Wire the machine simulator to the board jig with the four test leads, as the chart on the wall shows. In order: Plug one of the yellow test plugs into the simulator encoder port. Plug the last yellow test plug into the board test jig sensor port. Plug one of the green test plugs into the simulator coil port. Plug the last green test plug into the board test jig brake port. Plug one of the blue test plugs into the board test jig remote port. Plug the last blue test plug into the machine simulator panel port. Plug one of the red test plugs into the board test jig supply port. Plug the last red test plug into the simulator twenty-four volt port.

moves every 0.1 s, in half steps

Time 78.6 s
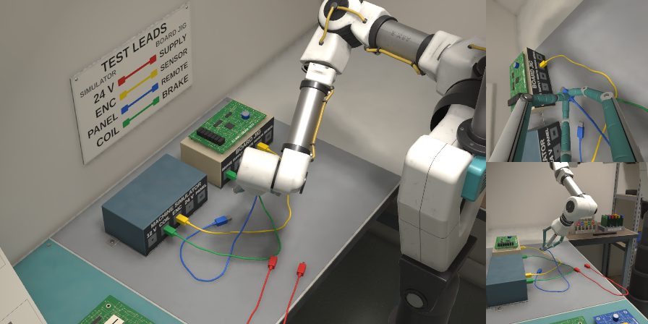C542 R518829602501574567498567426003t500499695i511503698m488504699e564723612

R535506562508440500500e623526568
R535508564508440502500e639526565
R533508564510440504500e649526557
R529512567508440506500e660520548
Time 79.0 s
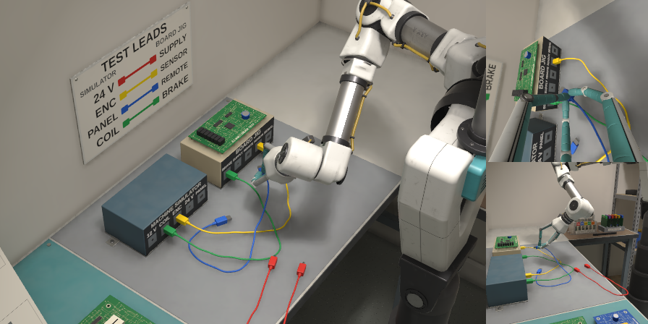C542 R522831614476572566525570433003t500499695i511503698m488504699e587727624

R525514567508438506500e672516538
R521518569508438506500e675512526
R513522569508438506500e667512512
R505528570508440506500e650512501
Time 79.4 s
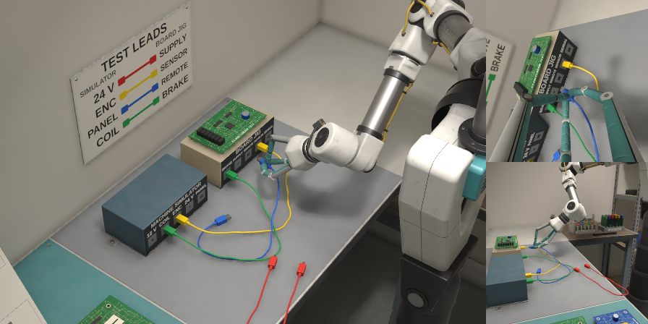C542 R524834626451568555545573449003t500499695i511503698m488504699e616730630

R495530562506456504500e602518493
R488530549502476504500e554522491
R485520527500490502500e522516495
hold
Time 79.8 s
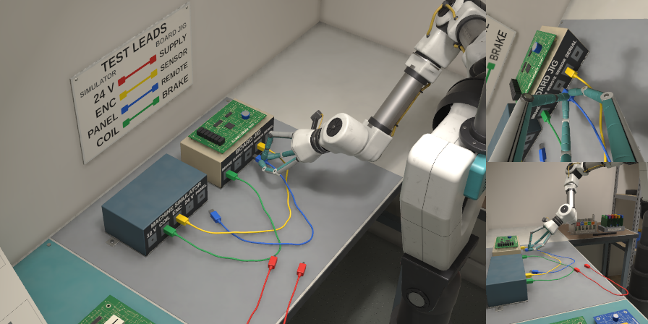C542 R523840635440566546553575460003t500499695i511503698m488504699e628733629

hold
hold
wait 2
R500498498
hold
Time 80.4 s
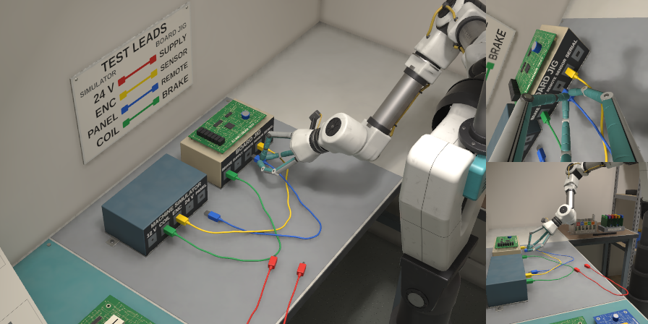C542 R522840635440566545553575461003t500499695i511503698m488504699e628734629

R500498500
hold
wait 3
R496496498
R492494498498498500500e510506498
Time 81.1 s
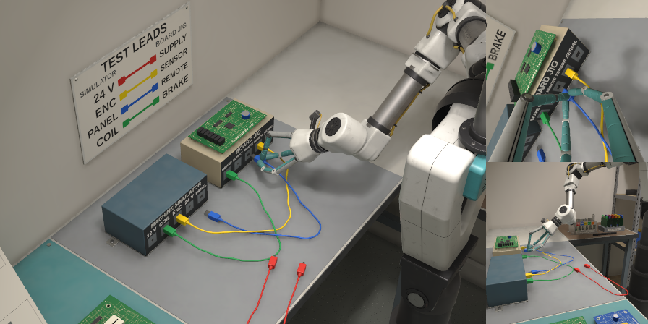C542 R522840636440566545553575461003t500499695i511503698m488504699e628734629

R490494500e514508497
R494496502e514512495
R494496502e510512496
R492496504e508512496
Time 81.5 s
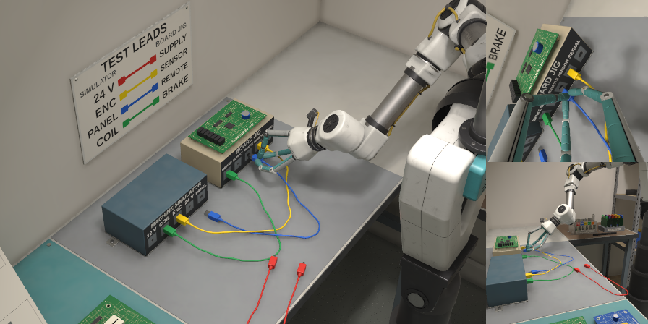C542 R520840637439566544553575460003t500499695i511503698m488504699e630735628

R492496502e506512496
R492496504e506508498
R494496502e504506498
R492496504
